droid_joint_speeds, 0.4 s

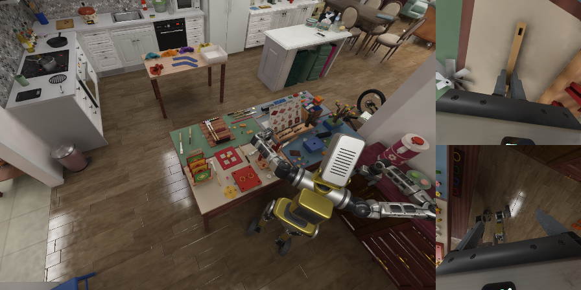R joints 136 65 -125 123 109 -87 51, 350 -271 284, 1 0 -100, 0 -100 0, 110. L joints 76 57 -105 68 93 -63 -14, 476 437 19, 0 0 -100, -41 -91 0, 11. Torso joints 453. Base. Camera -657 306 1407, 52 29 -80, 52 -85 3

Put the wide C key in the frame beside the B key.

[-0.32, 0.11, 0.11, -0.21, -0.22, 0.00, -0.82, 0.00, 0.32, 0.18, 0.01, 0.30, -0.03, -0.31, 0.11, 1.00, -0.004, 0.000, 0.000, 0.000]
